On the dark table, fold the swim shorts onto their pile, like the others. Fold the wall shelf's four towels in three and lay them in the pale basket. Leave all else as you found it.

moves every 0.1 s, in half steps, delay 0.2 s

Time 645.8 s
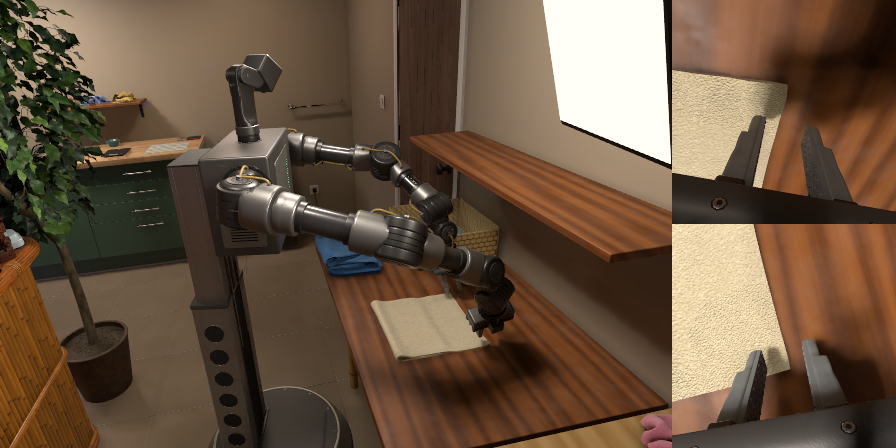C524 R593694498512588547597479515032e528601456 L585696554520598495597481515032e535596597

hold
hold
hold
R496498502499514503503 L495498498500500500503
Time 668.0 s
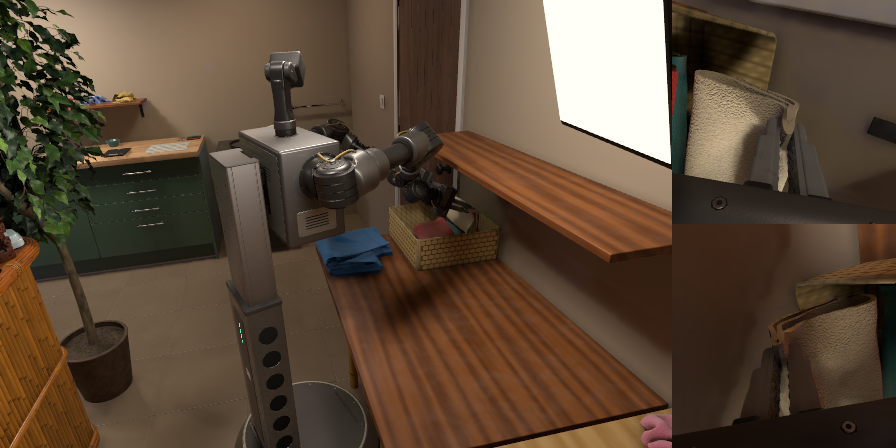C524 R614654622590541513460591493009e561578576 L604654679589541519540409507008e493593696

hold
hold
hold
hold
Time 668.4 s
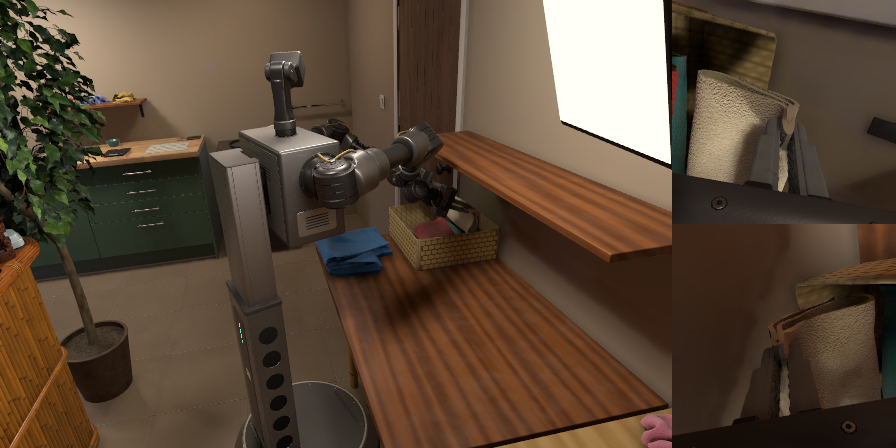C524 R614654622590541513460591492009e561578576 L604654679589541519540409507008e493593696

hold
hold
R499512498501502502500e507516492 L497506499501498502500
R497526499500502504500e514526488 L496510500500496504500
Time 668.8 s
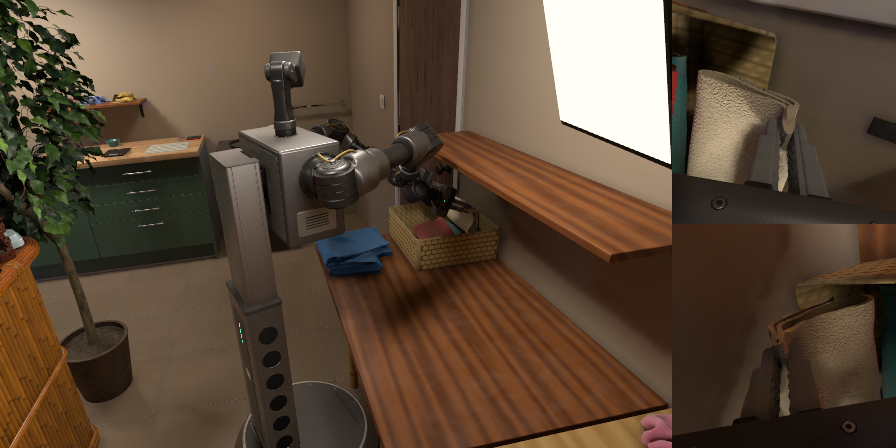C524 R614654622590541513460591492009e561578576 L604654679589541519540409507008e493593696

R495534498499500507500e511528490 L495516498499496507500
R495534498497500508500 L492518497500498509500
R489536496496500511500 L487526495499498512500
R486530498495502513500 L484520499498498514500
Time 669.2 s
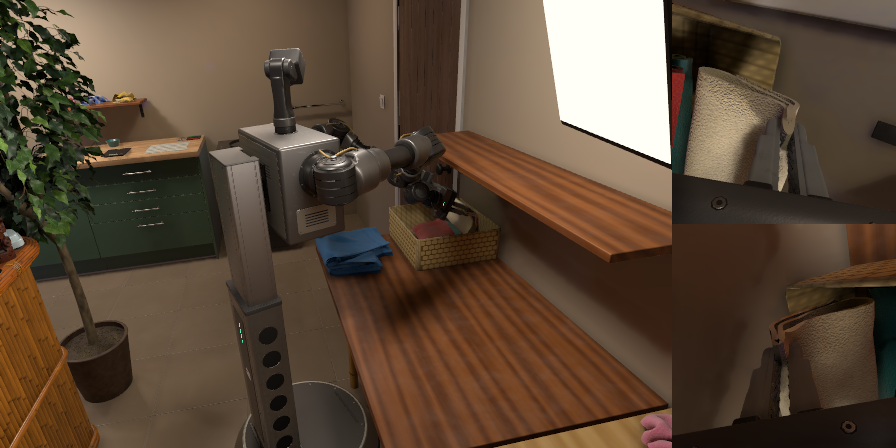C524 R613658622589543512457590493009e563582575 L603655679588543521542410508008e494592696

R475534495496502520500 L475530495496500520500
R465534493496504524500 L468534494496500524500
R456534493495504527500 L463538494497502526500
R451536491494504528500 L460540491496502529500
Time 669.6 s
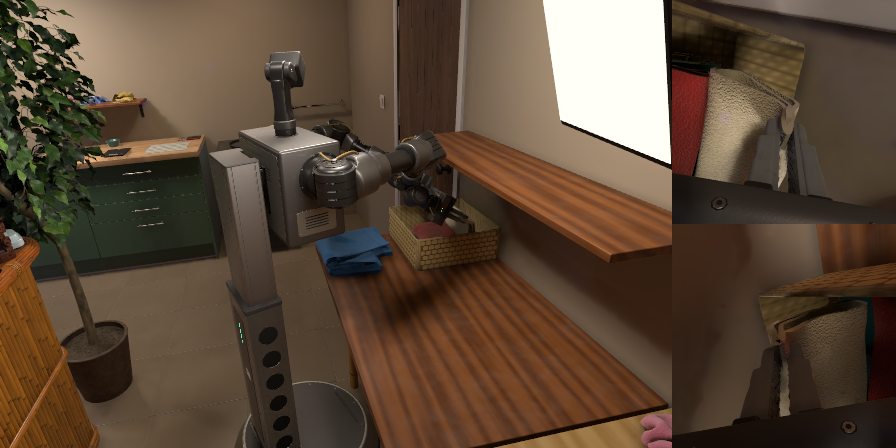C524 R610665622585552510449585491009e564585574 L600661678583552521551415509008e494593696

R452534493494504528500 L458540492496502529500e508490494
R454532492492504529500e502494499 L460540491497500530500e515488490
R457532490493502530500e503490496 L461540493497500530500e517492485
R460528491494502532500 L461536493495498531500e520492481
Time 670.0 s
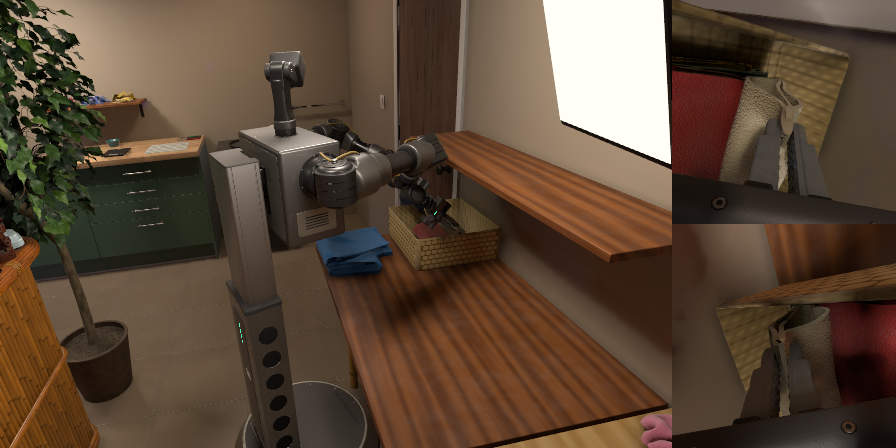C524 R601672620575566506434575489009e565586573 L592669677573566518566425511008e494592696

R460528491494502532500 L459538494496498533500
R462524494495502529500 L461534493497498530500
R475516495496500520500 L473522495499498521500
R490506498
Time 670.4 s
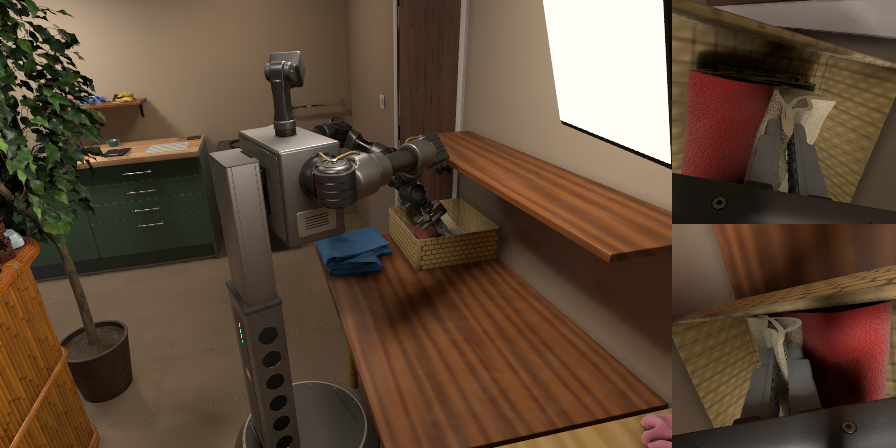C524 R593678618559581501420559487009e566585572 L584676675557580517580441513008e498590693

L498500501
hold
hold
hold
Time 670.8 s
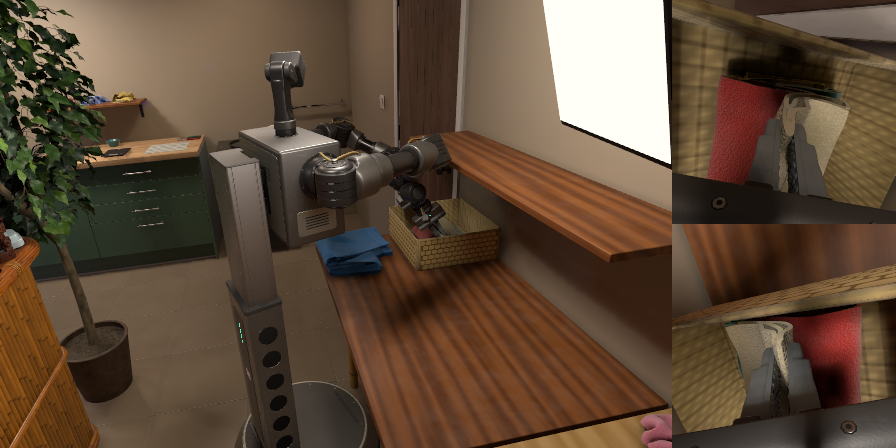C524 R590680618552585500415552487008e567586571 L581679675550585517584448514008e499590691

hold
hold
hold
R499498498499500503512 L497500499499500503512
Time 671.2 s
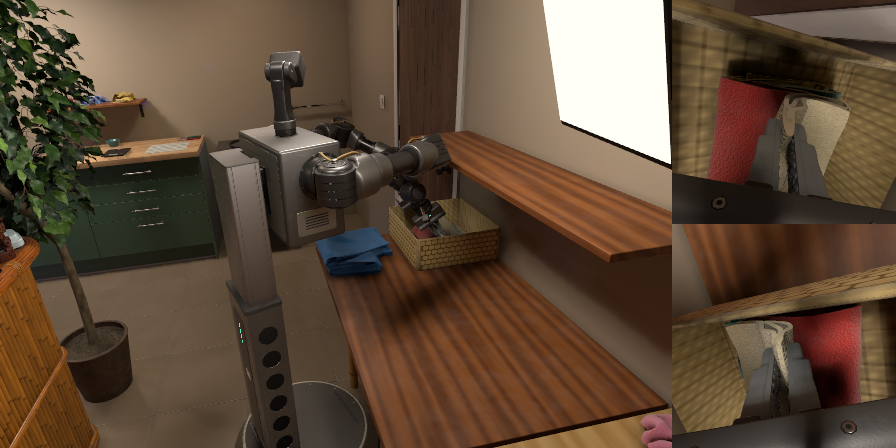C524 R590680618552585500416552487008e567586571 L581679675550585517584448514008e499590691

R499498498499500503528 L496500500499500503528
R497496499499500503500 L496496500499500503500
R495494498499500503500 L495494498499500503500
R492488497500498504500 L492490497497500504500
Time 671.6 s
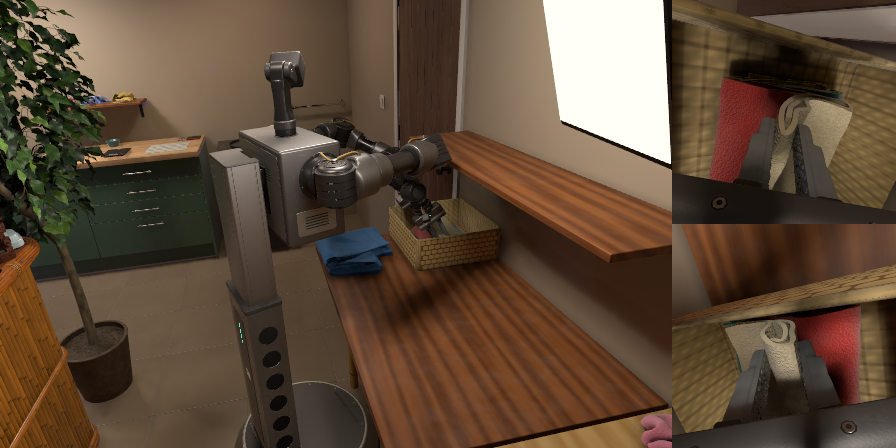C524 R590680618551586500415551486034e567585571 L580679675549586517585449514025e499590691

R490484498501498506500 L487486497498500505500
R487480497503498505500 L485480496498500505500
R485476496502498504504 L484474495497500504504
R480468496e499466498 L480468496
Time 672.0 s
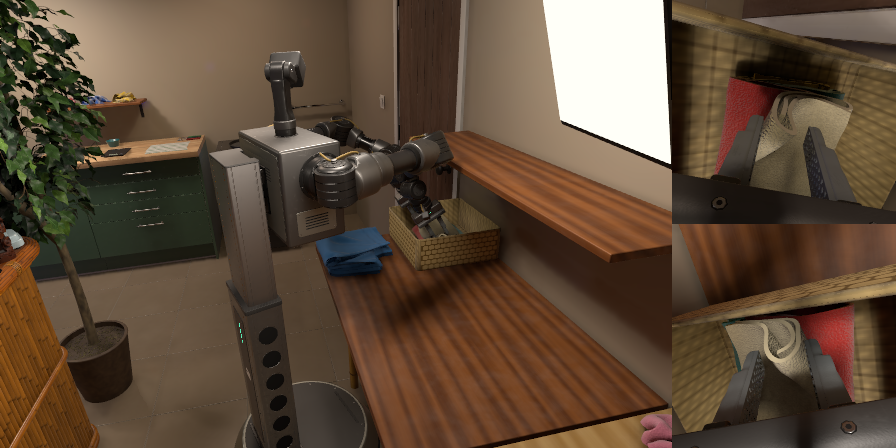C524 R588677618549587500414548486036e568584569 L579677675546587516586452514036e499589692

R477460498501498502507e493450504 L476462496497500499506
R473454495503498501500e494446501 L471456496
R472450494503498501507e497450495 L471452495497502499507
R472450494502498499500e492448497 L470450493497502499500
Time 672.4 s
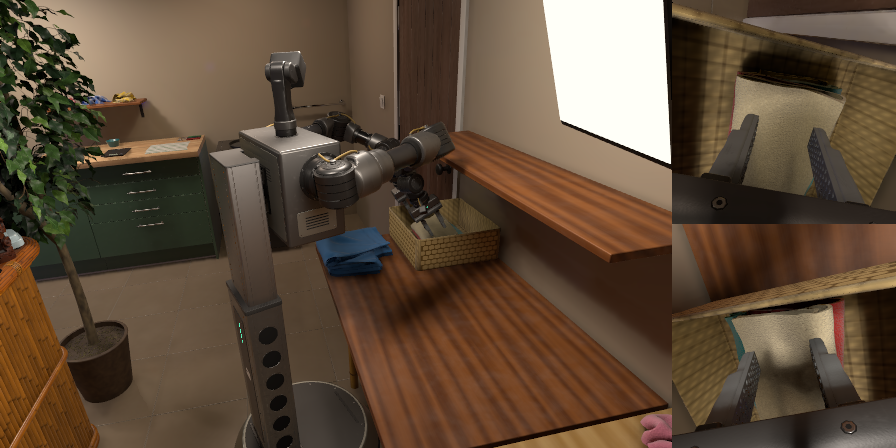C524 R584670617547588502413547485044e568577569 L574671674546588514587452515044e496584694

R471450495504498498508e487442500 L469450491496502497507
R466452495504498498500e485444501 L466450495496502497500
R462448494505498497507e482442500 L462450494496502497508
R459448494505498497500e481444498 L461446493496502497500
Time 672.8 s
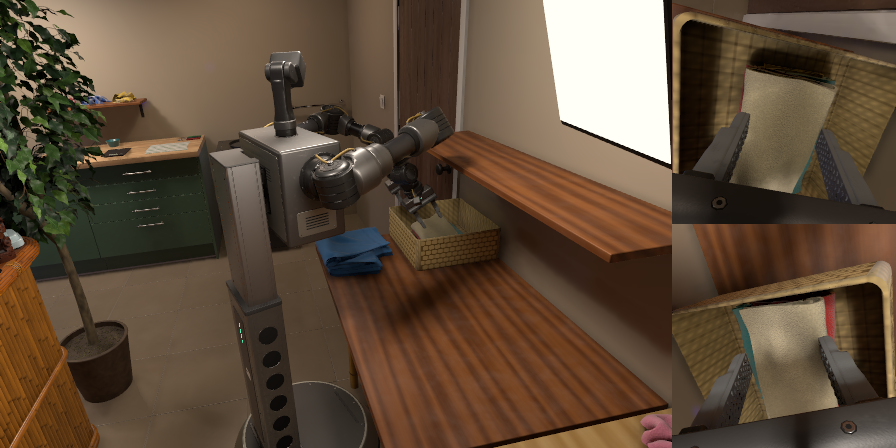C524 R578661616548588505414548485059e566566568 L568661672547587512586451515058e491578699

R460450491504498498500e476442501 L461450493496502497500
R474466493502498499500e480458501 L475466495496502497500
L490486498
hold
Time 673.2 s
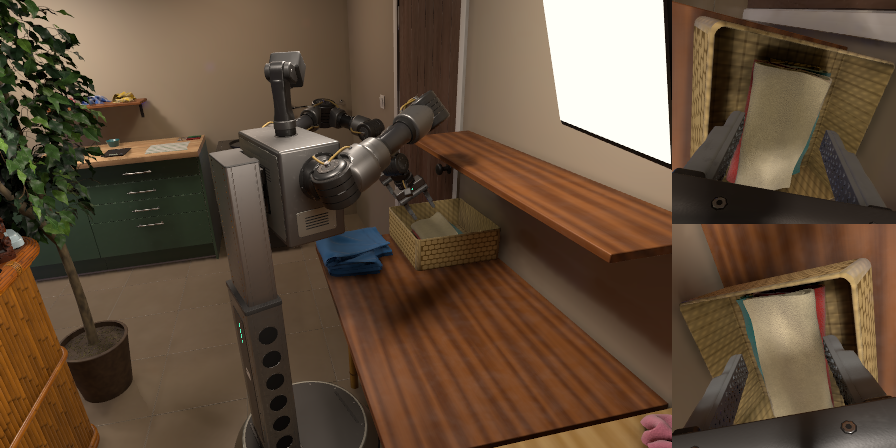C524 R570650614549587509415550485066e562555568 L561650671549586509585450515066e483572703

hold
hold
hold
hold
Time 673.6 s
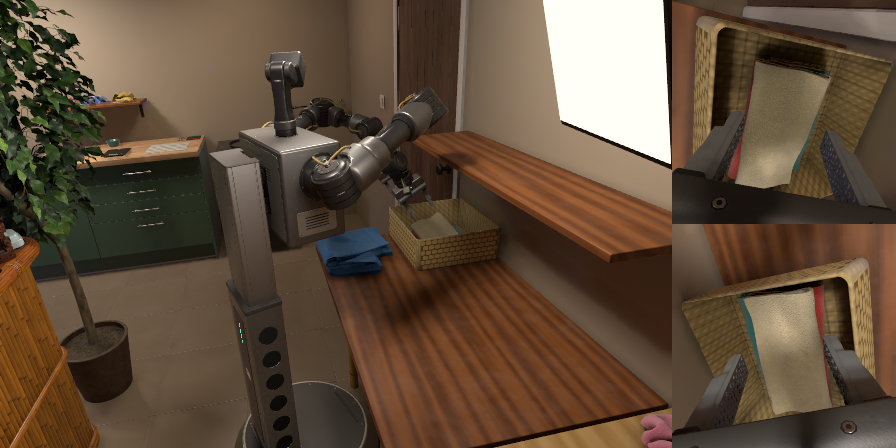C524 R570650615549587509415550485066e561553568 L560650671550586509585450515066e482571704

R497498499 L497498499
R497498499 L499500498
hold
hold
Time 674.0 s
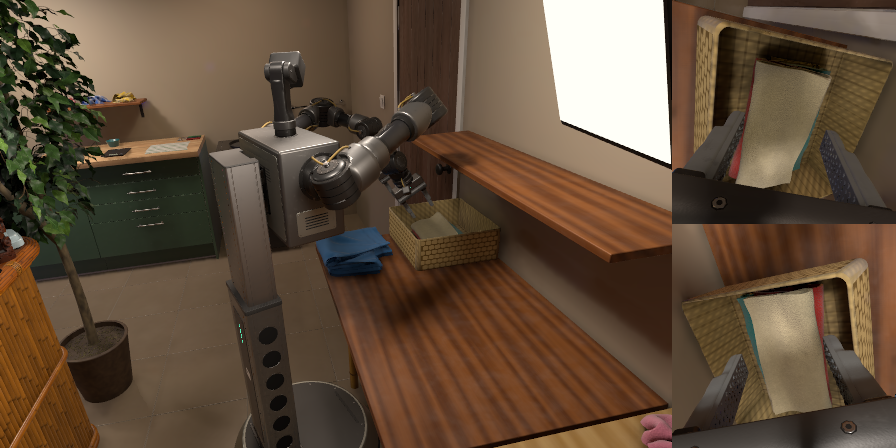C524 R570650614549587509415550485066e561553568 L560650671550586509585450515066e482571704

hold
R481486489498498505507 L476486496498498505507
R462472481498498510515e493462486 L454472492498498510514
R452464475497498513500e491452482 L441462489497496513500
R449464474497496513507e495458480 L437462486498496514511
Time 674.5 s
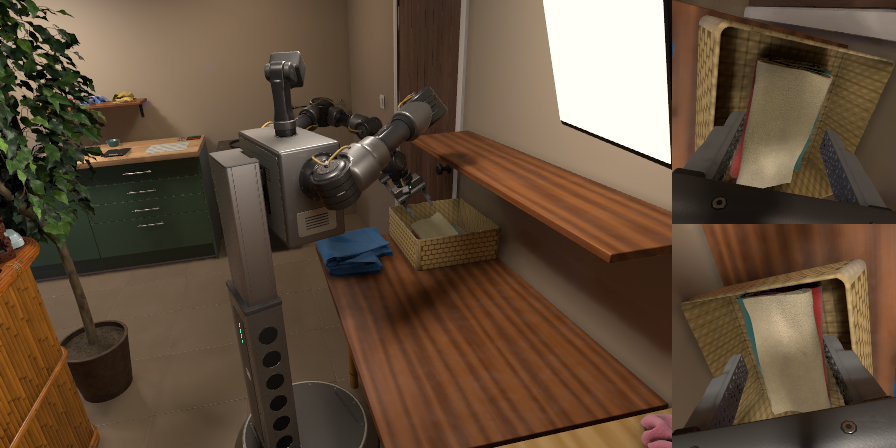C524 R569649614548587509414549484067e561552568 L559649671548587508586451516066e481570704

R449464474497496513500e495456476 L440462487498496514500
R454466474495498513508e484446477 L444464490498498514507
R454466474496498515500e483448475 L442466491496498515500
R452464475496496515507 L439464490496496515508e477456498
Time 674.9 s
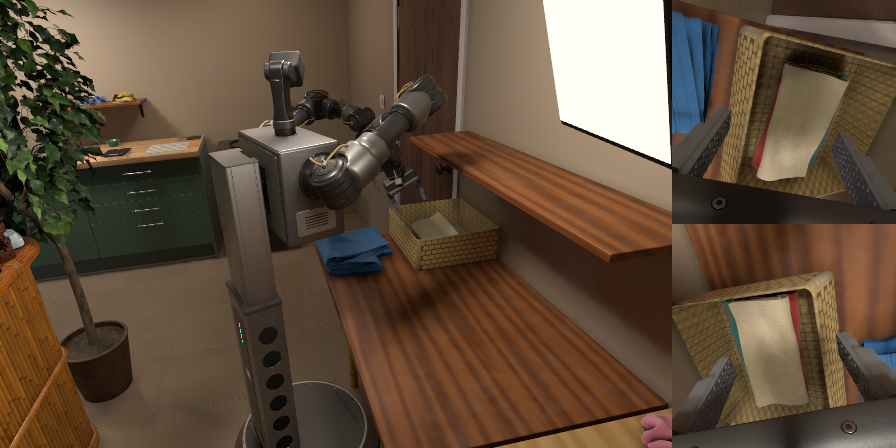C524 R559642609541591509411542482088e560543564 L547642668541591508589459518088e478562704

R449464474497496513500 L438464488498496514500e476442492
R450464476497498513507 L440464487498496514507e471440492
R452466475496498515500 L440464487498496514500e471452495
R454466476497498513500 L445466489497496513500e469456495
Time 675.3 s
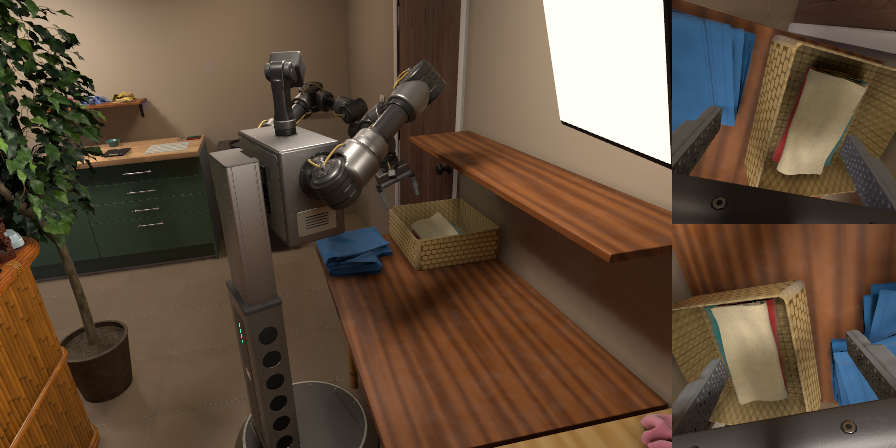C524 R549634604532595508408533479103e557533559 L535635667532595507592467521103e473554704

R472478485497498508500 L464478495498498510500e479468495
R488492495 L483490497498500505500e491482495
L497498499
hold
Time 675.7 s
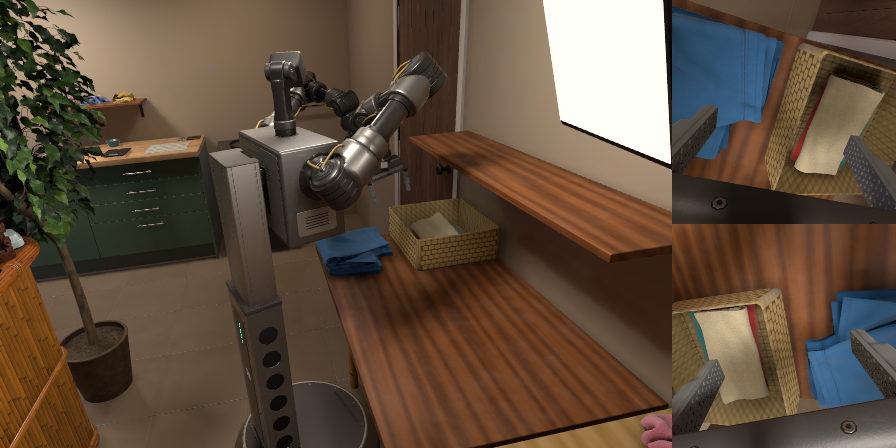C524 R541628599524597506406525477110e556528554 L525629664524597506594475524110e467545702

hold
hold
hold
hold
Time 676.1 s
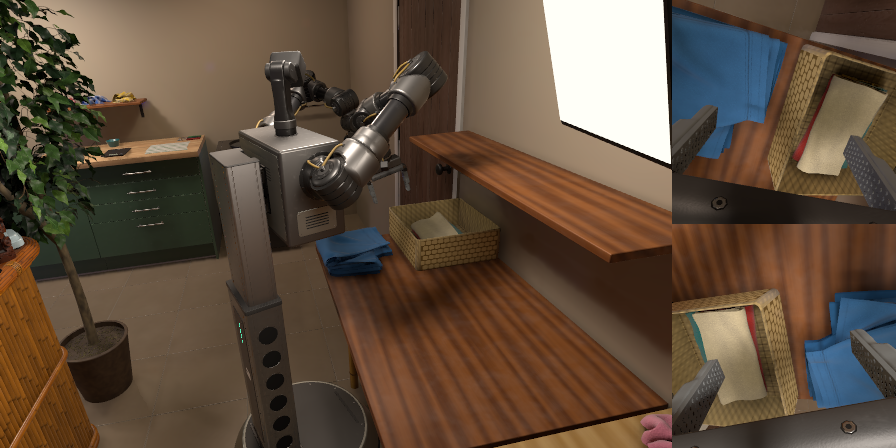C524 R541628599524597506406524477110e557529554 L525628665523597506594476524110e467544702

hold
hold
hold
L500500500
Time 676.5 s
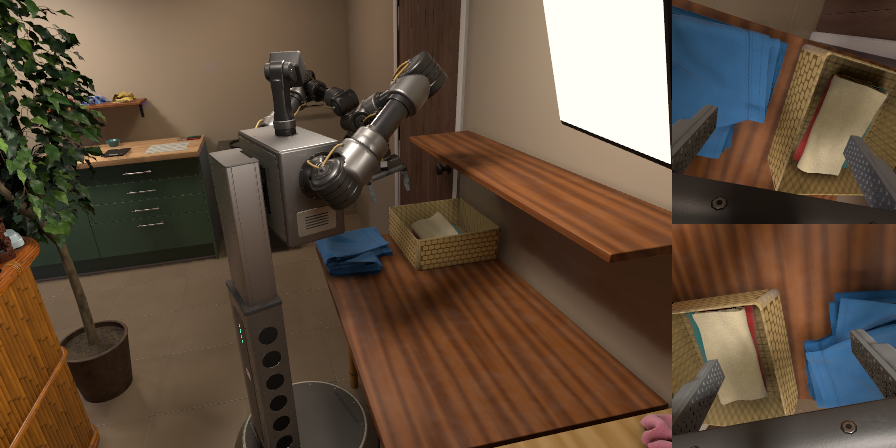C524 R540628599524597506406524477110e557529554 L524628664523597506594476524110e467544702

hold
hold
hold
hold
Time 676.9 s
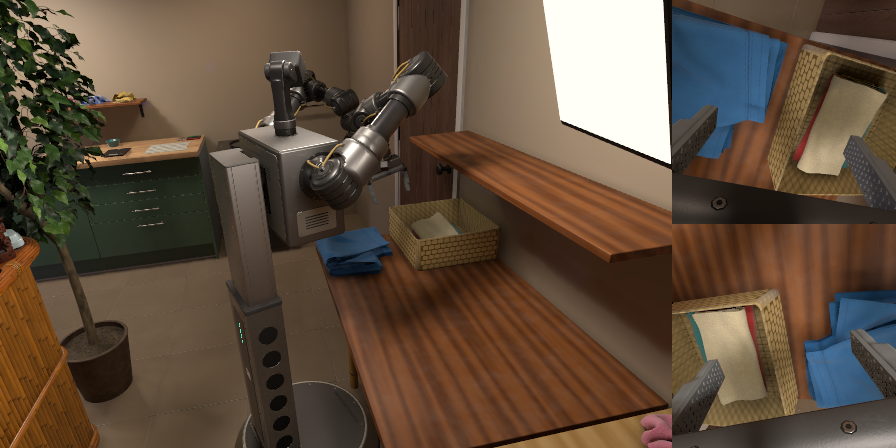C524 R540628599524597506406524477110e557529554 L524628664523597506594476523110e467544702

hold
hold
hold
hold
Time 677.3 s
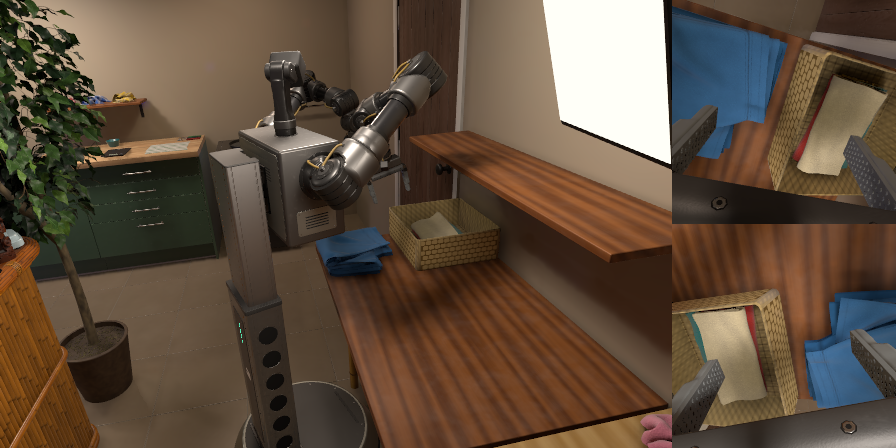C524 R540628599524597506406524477110e557529554 L524628665523597506594476524110e467544702

done
